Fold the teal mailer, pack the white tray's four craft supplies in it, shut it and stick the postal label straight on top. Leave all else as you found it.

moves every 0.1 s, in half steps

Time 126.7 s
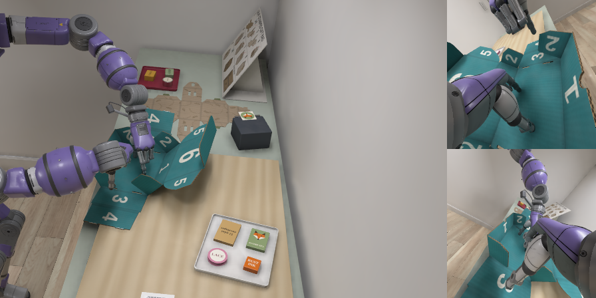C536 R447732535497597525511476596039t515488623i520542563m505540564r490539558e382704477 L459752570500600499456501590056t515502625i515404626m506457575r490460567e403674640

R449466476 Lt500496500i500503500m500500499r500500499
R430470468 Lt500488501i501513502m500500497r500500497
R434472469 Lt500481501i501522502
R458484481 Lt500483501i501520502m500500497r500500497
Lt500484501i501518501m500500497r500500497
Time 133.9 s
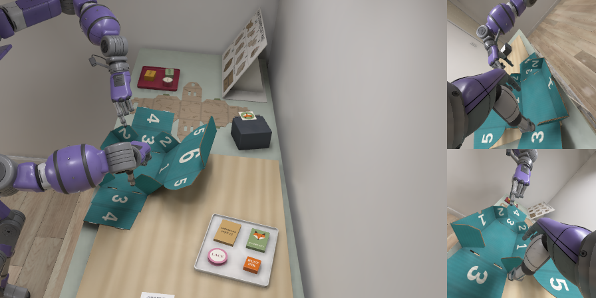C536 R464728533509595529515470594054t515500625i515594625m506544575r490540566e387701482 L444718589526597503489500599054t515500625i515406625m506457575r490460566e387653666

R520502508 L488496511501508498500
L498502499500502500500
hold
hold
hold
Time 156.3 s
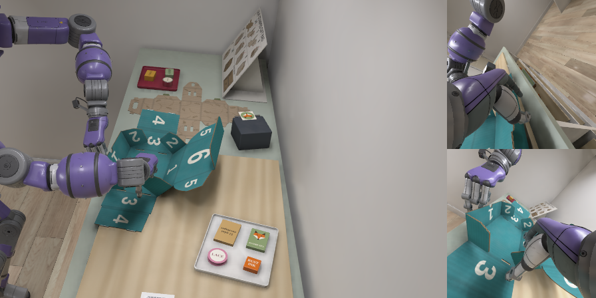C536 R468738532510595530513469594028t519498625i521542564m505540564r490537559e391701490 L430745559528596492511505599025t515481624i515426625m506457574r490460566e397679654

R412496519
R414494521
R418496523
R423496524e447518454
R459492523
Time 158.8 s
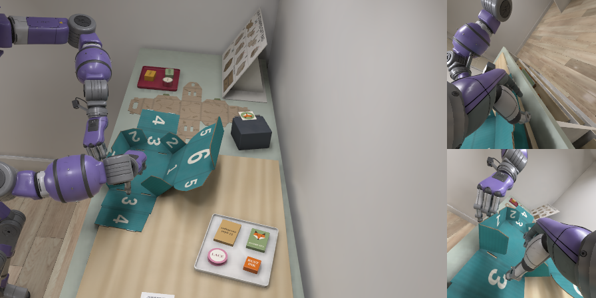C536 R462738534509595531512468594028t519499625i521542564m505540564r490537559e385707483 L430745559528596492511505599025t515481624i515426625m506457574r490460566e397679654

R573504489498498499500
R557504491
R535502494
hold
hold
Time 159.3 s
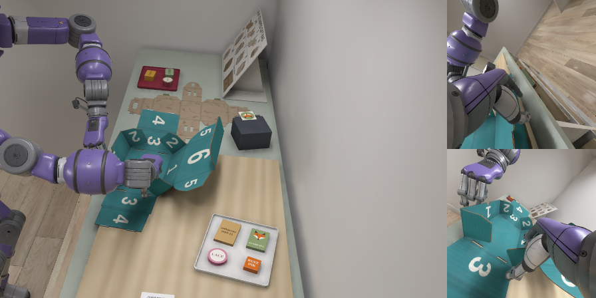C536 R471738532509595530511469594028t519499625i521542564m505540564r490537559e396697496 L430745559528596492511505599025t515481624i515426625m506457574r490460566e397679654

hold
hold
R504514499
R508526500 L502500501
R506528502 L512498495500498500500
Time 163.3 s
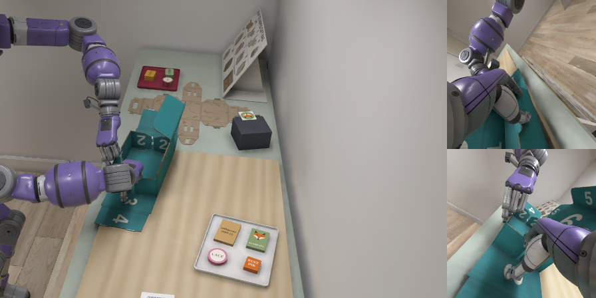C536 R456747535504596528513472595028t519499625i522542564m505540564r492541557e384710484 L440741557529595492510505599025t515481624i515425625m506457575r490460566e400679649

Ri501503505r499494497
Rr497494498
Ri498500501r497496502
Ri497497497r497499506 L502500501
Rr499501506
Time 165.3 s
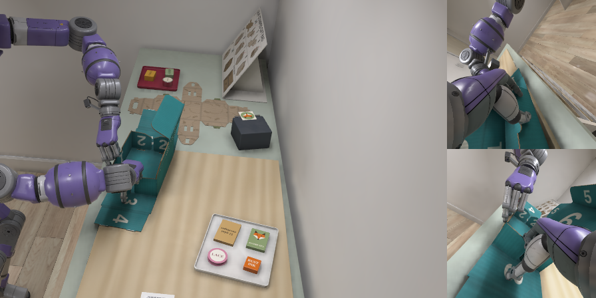C536 R456747535503596528513472595026t519499625i518539561m505540564r489539561e384710484 L440741557529595492510505599025t515481624i515425625m506457575r490460566e400679649

Ri502501498r502504500
Ri504504502r503501498
Rr503496496
Ri503503504r502494497
Ri502501506r499494497
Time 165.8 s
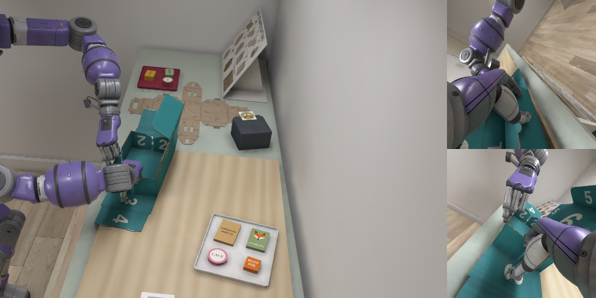C536 R456747535504596528513472595028t519499625i522543561m505540564r492538558e384710484 L440741557529595492510505599025t515481624i515425625m506457575r490460566e400679649

Ri500500507r497494498
Ri498500506r496497501
Ri497498504r496502504
Ri497497500r498506503
Ri497496496r501506503
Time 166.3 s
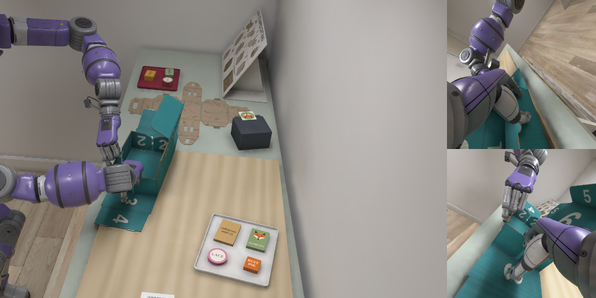C536 R456747535504596528513472595027t519498625i520541567m505540564r487537559e384710484 L440741557529595492510505599025t515481624i515425625m506457575r490460566e400679649

Ri497499494r503506502
Ri498501493r503505502
Ri500502496r503502500
Ri503503501r504497499
Ri503502504r503495498
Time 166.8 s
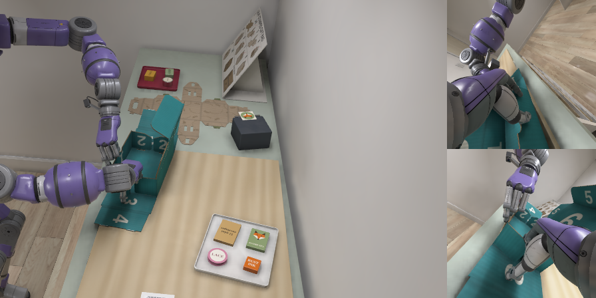C536 R456747535504596528513472595028t519499625i520543558m505540564r492540560e383710484 L440741557529595492510505599025t515481624i515425625m506457575r490460566e400679649

Ri503500506r501494497
Ri502499507r498494497
Ri501500507r497495498
Ri499500507r496499500
Ri497500505r497505502
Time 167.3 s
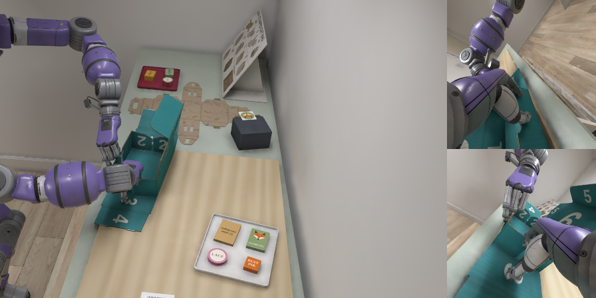C536 R456747535504596528513472595028t519499625i522542566m505540564r489533556e384710484 L440741557529595492510505599025t515481624i515425625m506457575r490460566e400679649

Ri497499502r499506503
Ri497499497r501506503
Ri497500493r503506503
Ri498501493r503504502
Ri501501494r503500501
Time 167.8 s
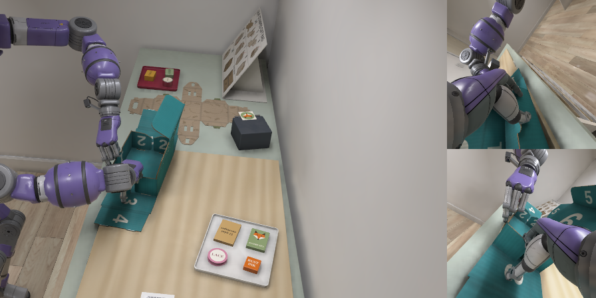C536 R456747535504596528513472595028t519498625i518542559m505540564r490543560e384710484 L440741557529595492510505599025t515481624i515425625m506457575r490460566e400679649

Ri503501499r503495499
Ri503501505r502494498
Ri503499507r500494497 L497498510
Ri502499507r497495496 L479488535499504496500e481486540
Ri501500507r496498497 L470480564499508491500e463480570
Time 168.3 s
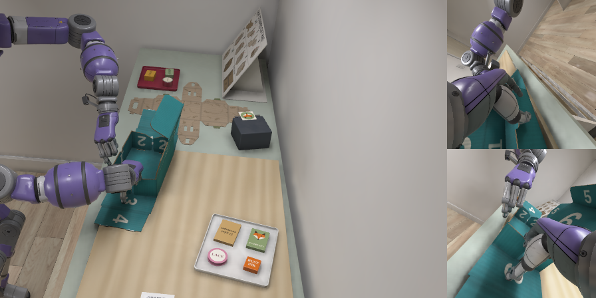C536 R456747534504596528513472595028t519498625i523542564m505540564r490534556e383710484 L437739561531595492511505599025t515481624i515425625m506457575r490460566e398678652

Ri499501507r496502500 L480478586498514485500e451488583
Ri497500505r498506503 L495482597498520480500e440500586
Ri497500502r501506503 L503480604497522476500e432506584
Ri497499497r503506503 L506482602495522475500e428508576
Ri497500494r503504503 L508490603497522476500
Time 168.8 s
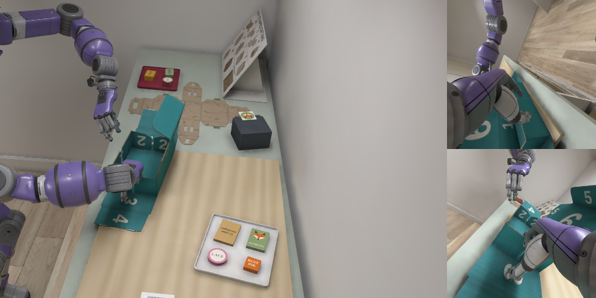C536 R456747535504596528513472595027t519499625i520542565m505540564r489541559e384710484 L436734586546587482529504596025t515481624i515425625m506457575r490460566e382677673

Ri498501493r503501503 L514494603497524476500
Ri500501494r503497501 L520502605498524474500
Ri503500498r503495498 L524512604496524474500
Ri503499504r501494497 L530518599498522474500
Ri503499507r499494497 L532522598497522476500e470512516
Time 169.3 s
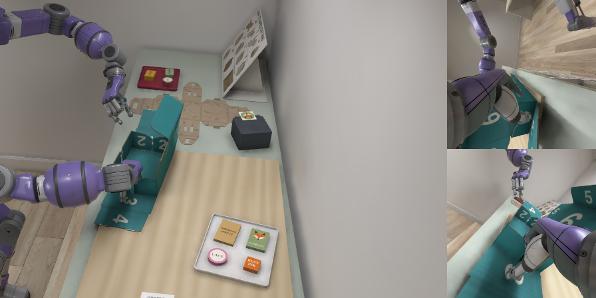C536 R456747535504596528513472595027t519499625i521542559m505540564r492536558e383710484 L442735612560574469548498588025t515481624i515425625m506457575r490460566e367682684

Ri502499507r497496496 L534524599498522474500e481512509
Ri501500507r496500498 L537528591497520476500e498514499
Ri499501507r496504501 L546534575499514483500e517522486
Ri497501506r498506503 L545534550500508492500
Ri498501503r501506503 L529520522
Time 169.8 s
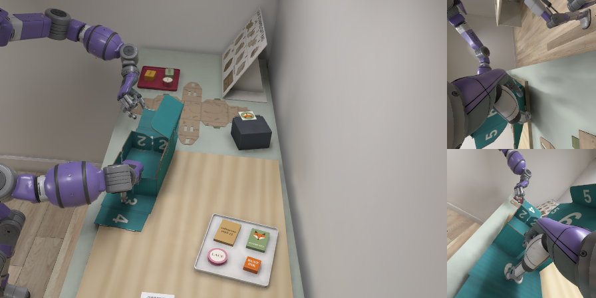C536 R456747534503596528513472595028t519499625i521542567m505540564r487537557e384710484 L451741630565565460558493581025t515481624i515425625m506457575r490460566e367687683

Ri497500498r503505503
Ri497500494r503503503
Ri498501493r503499503 L503502499500500500500
Ri500501493r504496500
Ri503500497r504495498
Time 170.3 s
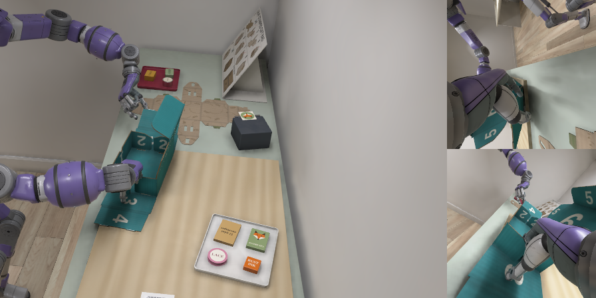C536 R456747535504596528512472595028t519498625i519543558m505540564r492539561e383710484 L451741631565564459558493581025t515481624i515425625m506457575r490460566e368687682

Ri503498503r502495497
Ri503499507r499495496
Ri502499507r497498495
Ri501500507r496502497
Ri499500507r496505502
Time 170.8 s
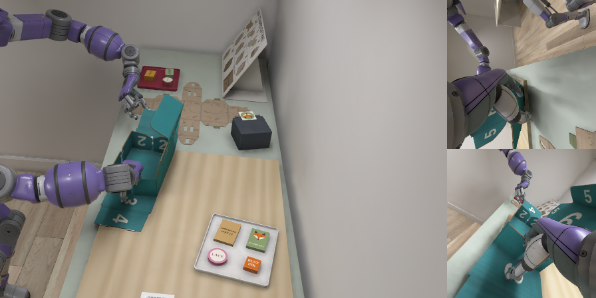C536 R456747534504596528513472595027t519499625i523541564m505540564r489535555e383710484 L452742631565564460558492581025t515481624i515425625m506457575r490460566e368687682

Ri497501507r497505503
Ri498501504r499505503
Ri498501500r502504504
Ri498501495r503502505
Ri498501493r503498504
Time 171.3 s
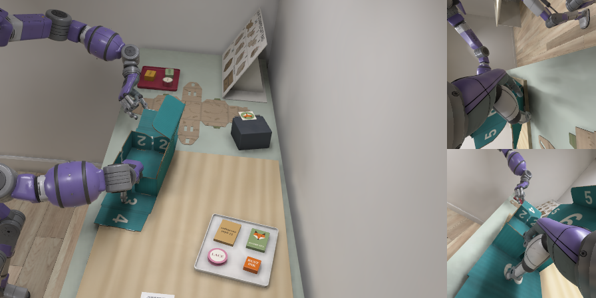C536 R456747535504596528513472595028t519499625i519543563m505540564r489542562e384710485 L452742631565564460558492581025t515481624i515425625m506457575r490460566e368687682

Ri499501493r504496499
Ri501499496r504495498
Ri503497501r504495497
Ri503498506r501496496
Ri503499507r498499493
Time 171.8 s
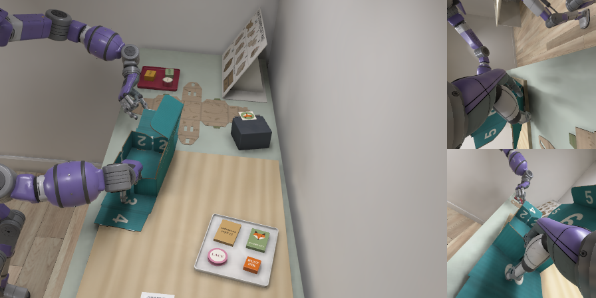C536 R456748535504596527512472595027t519498625i522541560m505540564r493534558e383710484 L451741631565564460558492581025t515481624i515425625m506457575r490460566e368687682

Ri501500507r496502495
Ri499500507r496504499
Ri497502507r496505503
Rr498505504
Ri498503501r501503505
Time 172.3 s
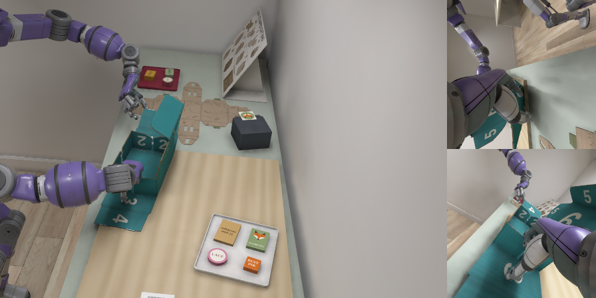C536 R456747534504596528513472595028t519498625i520542568m505540564r487540557e384710484 L452742631565564460558492581025t515481624i515425625m506457575r490460566e368687682

Ri498502497r503500506
Ri499501493r503498504
Ri500500494r504496501
Ri502497495r504495497
Ri502495500r504496496
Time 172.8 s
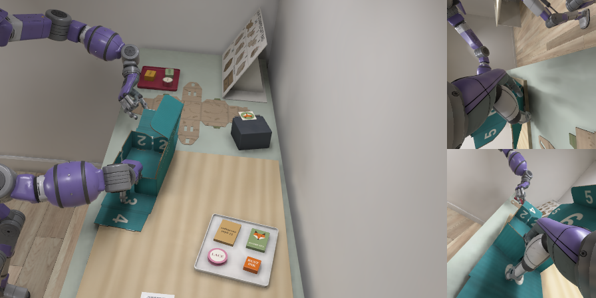C536 R456748535504596528512472595028t519499625i520542558m505540564r492536562e383710484 L451741631565564460558492581025t515481624i515425625m506457575r490460566e368687682

Ri503497504r502498494
Ri502499507r498501492
Ri501500508r496501494
Ri499501507r496503499
Ri497503506r496505503
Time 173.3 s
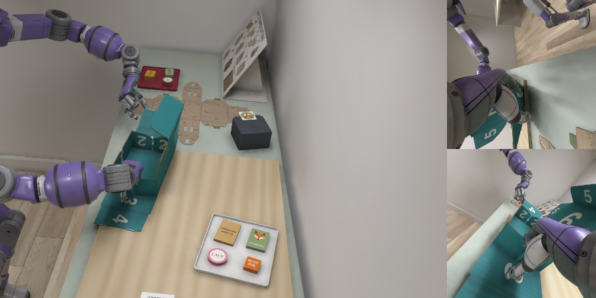C536 R456747534504596528513472595027t519499625i522540565m505540564r489537554e384710484 L452741631565564460558492581025t515481624i515425625m506457575r490460566e368687682

Ri498504504r498504504
Ri498504501r500502505
Ri499503497r503500507
Ri499501495r503499506
Ri500498495r503497503
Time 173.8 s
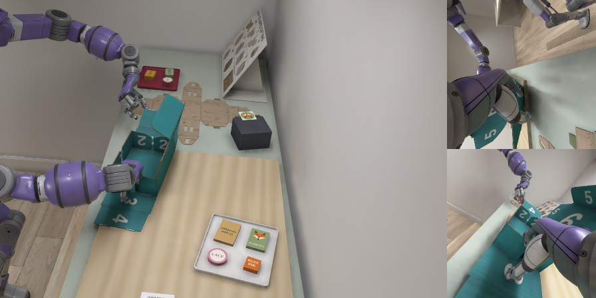C536 R456747535504596528513472595029t519498625i520545562m505540564r489540563e384710484 L451742631565564460558492581025t515481624i515425625m506457575r490460566e368687682

Ri501495497r504495497
Ri502495499r504496496
Ri503497503r503499494
Ri502499507r500501492
Ri501500508r497501493
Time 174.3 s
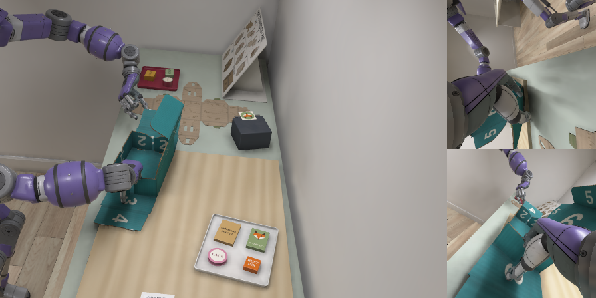C536 R456748535504596527512472595027t519498625i523539562m505540564r492536555e383710484 L452741631565564460558492581025t515481624i515425625m506457575r490460566e368687682

Ri498501507r496502497
Ri497503505r496504502
Ri498505504r497503504
Ri499506501r499501506
Ri499504499r502499507
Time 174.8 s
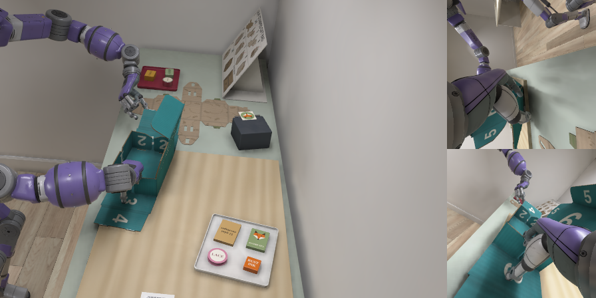C536 R456747534504596528513472595030t519498625i520545565m505540564r487539559e384710484 L452742631565564460558493581025t515481624i515425625m506457575r490460566e368687682

Ri499500497r503499507
Ri500496497r503498504
Ri502494498r504497499
Ri502494498r504498495
Ri503496501r503501493
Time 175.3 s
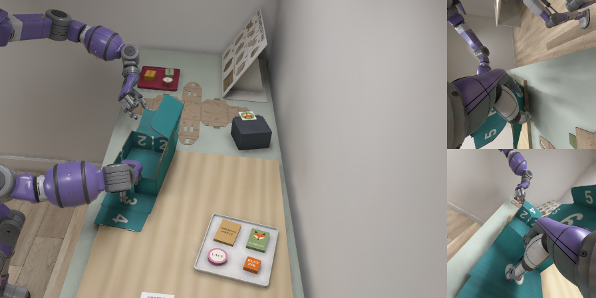C536 R456748535504596528512472595026t519499625i521539559m505540564r493536561e383710484 L451741631565564460558492581025t515481624i515425625m506457575r490460566e368687682

Ri502498505r500501492 L524500497
Ri500501507r497501493 L554498494
Ri497503505r496502496 L559490487497500503500
Ri498505503r496502501 L533476483491500508500
Ri498506502r497501505 L507468479490498514500
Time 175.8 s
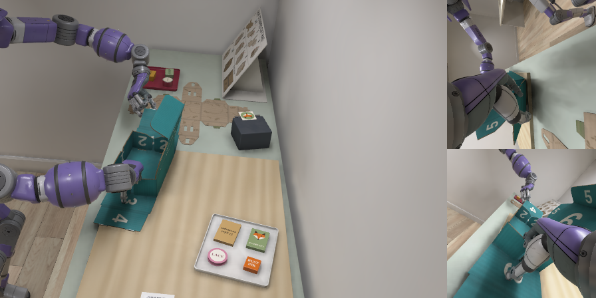C536 R456747535504596528513472595027t519499625i521541564m505540564r489539553e384710484 L460739629563565458558496581025t515481624i516426625m506457574r490460566e376689676

Ri499506502r499499507 L499468475488494517500
Ri499504501r502499507 L498472472490494520500
Ri500500501r503500507 L498476472490492520500
Ri501495500r503499505 L498478472490492518500i499500500
Ri502494498r503499500 L499480470492490520500
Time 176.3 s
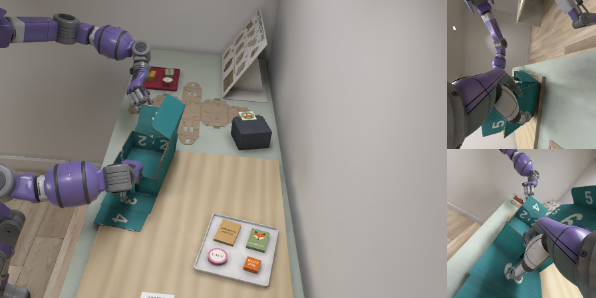C536 R456747535504596528513472595029t519498625i520543563m505540564r490538565e384710484 L458731621554571455552514584025t515481624i515425625m506457575r490460566e378687675

Ri502494498r504499494 L500482466493490521500
Ri502495499r503501492 L501482465495490522500
Ri501497503r501501492 L499486464495490522500
Ri499501506r498501493 L501488465497490522500
Ri497504504r496501495 L501492465497492522500
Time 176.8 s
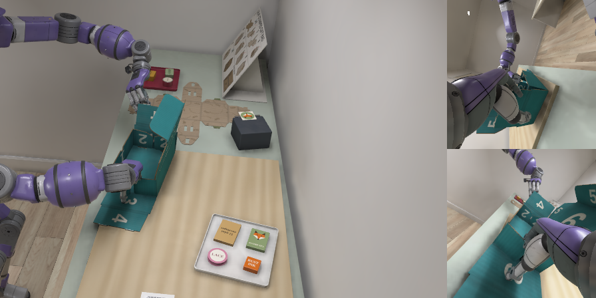C536 R456748535504596527512472595026t519498625i522538562m505540564r491538554e383710484 L457727613544578456541526588025t515481624i515426625m506457575r490460566e380686674

Ri498506503r496501500 L501492463497492522500
Ri498506502r497500505 L501496456496492526500i500500501
Ri500506502r499499507 L504500447495492530500
Ri500504502r501499507 L506508439492496531500
Ri501500503r503500508 L511516438494500527500
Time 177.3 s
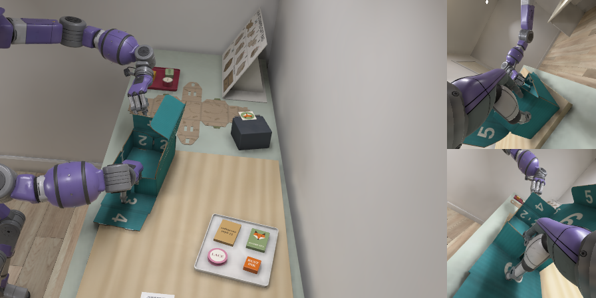C536 R456747534504596528513472595030t519499625i520547563m505540564r488538561e383710484 L457727600526585454528539588023t515481624i515429626m506457574r490460566e385686668

Ri502496502 L513524443493502523500i499498500
Ri502495499r503500501 L517528451492502519500i499495500e531530447
Ri502494498r504500493 L518532464493502515500i499494500e525534447
Ri501494498r503501492 L518534476496502511500i499494500e522530450
Ri499496500r501501493 L516532488507500511500
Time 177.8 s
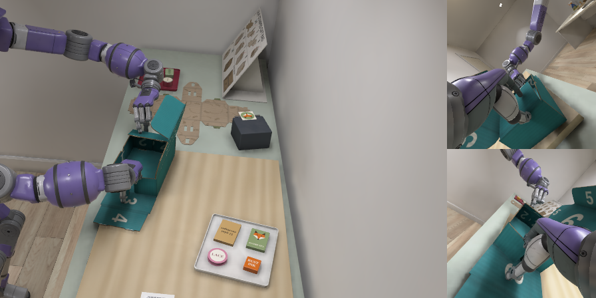C536 R456747535504596528512472595026t519499625i523538561m505540564r493538558e383710484 L459733591513585449524547585026t515482624i515424625m506457575r490460566e393693655

Ri497499503r498501493 L509532490523496513500i500497500
Ri497504505r497500495 L505526489535494509500
Ri498506503r497499499 L504524489539492502500t500494499i501505499m500500499
Ri499506503r497498506 L501524490539492495500t500491499i501509499m500500497r500500498
Ri501506502r498498507 L501526490540494493500r500500497
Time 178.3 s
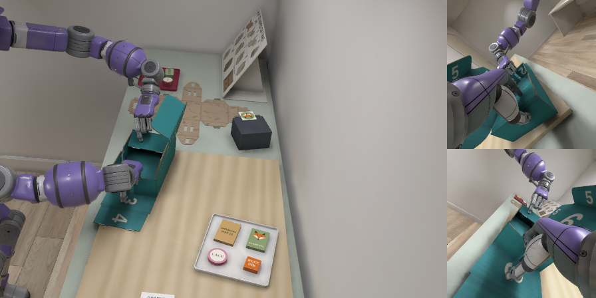C536 R456748534504596527513472595029t519498625i519544562m505540564r488537556e383710484 L460738590512597477517521596026t514482624i515425625m506457573r490460565e396688653

Ri502504503r500499508 L501528490538494491500t501491499i501508499m500500497r500500497e509466499
Ri503501504r502500507 L501528490539494489500i501505499m500500498
Ri502497503r503502505 L501528490540494487500i500502500m500500498r500499498
Ri502496501r503503501 L503526490538494487500t502491499i500501500m500500498r500499498
Ri501495499r503503496 L502528492538492485500t502489498i500503500m500500497r500500497
